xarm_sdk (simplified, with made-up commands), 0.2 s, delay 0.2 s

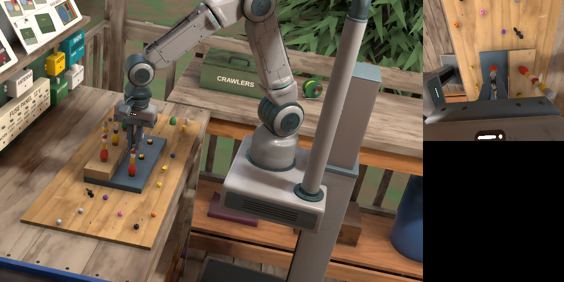R 429 268 136, 0 0 -100, 99 10 0, 11. Base. Camera 0 1448 865, 16 -86 -48, -96 -25 14
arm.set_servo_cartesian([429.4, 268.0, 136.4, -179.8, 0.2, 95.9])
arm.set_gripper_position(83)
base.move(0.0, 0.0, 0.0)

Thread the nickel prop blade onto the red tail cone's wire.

arm.set_servo_cartesian([429.1, 267.2, 133.7, -179.8, 0.2, 95.9])
arm.set_gripper_position(0)
